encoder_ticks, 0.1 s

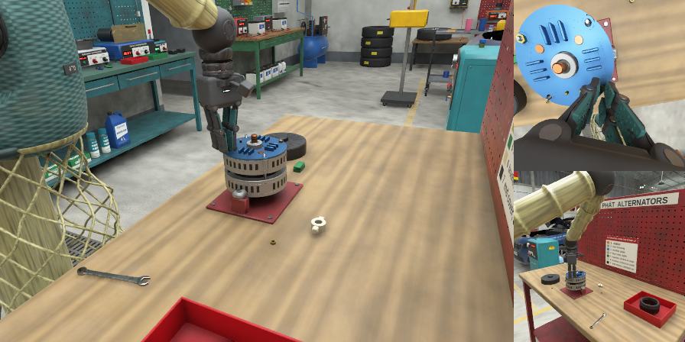R joints 131 39 34 118 -71 -54 106, 652 -221 150, 0 0 -100, -76 -65 0, 10. Torso joints 701. Camera 802 -954 424, -10 90 -42, 100 9 -4
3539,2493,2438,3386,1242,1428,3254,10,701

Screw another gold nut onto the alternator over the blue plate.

3526,2513,2460,3388,1224,1402,3021,25,701
